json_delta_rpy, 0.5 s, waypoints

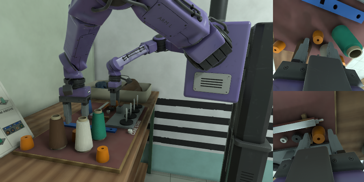R 531 -72 45, 0 0 -100, 17 -99 0, 50. L 472 309 90, 0 0 -100, -95 -30 0, 51. Base. Camera 62 762 341, 37 -90 -23, -92 -38 3

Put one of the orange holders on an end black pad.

{"right": {"position": {"x": -1.2, "y": -0.3, "z": 9.7}, "grip": 0.28}, "left": {"position": {"x": 0.0, "y": -0.1, "z": 0.0}}}
